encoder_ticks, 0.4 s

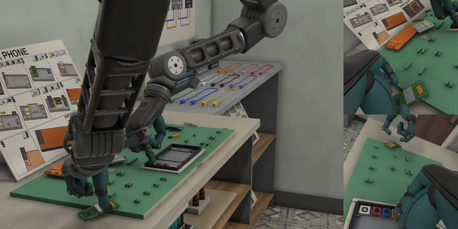R joints -15 40 -55 119 27 -42 -15, 148 -29 33, -14 6 -99, 34 94 1, 0, tips 21 44 81, 18 45 124, 6 43 74, -10 40 66. L joints -57 56 -17 118 14 -2 17, 141 228 26, -1 -24 -97, -83 55 -12, 24, tips 17 -20 107, 17 -74 107, 7 -44 74, -10 -41 66. Torso joints 534. Base. Camera -336 1023 419, 37 -90 -24, -93 -38 -1
1877,2508,1425,3405,2353,1568,1876,0,21,44,81,18,45,124,6,43,74,-10,40,66,1400,2683,1852,3392,2210,2030,2243,24,17,-20,107,17,-74,107,7,-44,74,-10,-41,66,534,0,0,2048

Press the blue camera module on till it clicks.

1862,2515,1429,3430,2334,1553,1891,0,21,44,81,17,49,125,6,43,74,-10,40,66,1400,2576,1862,3383,2142,1982,2184,24,17,-20,107,17,-73,108,7,-44,74,-10,-40,65,534,0,0,2048
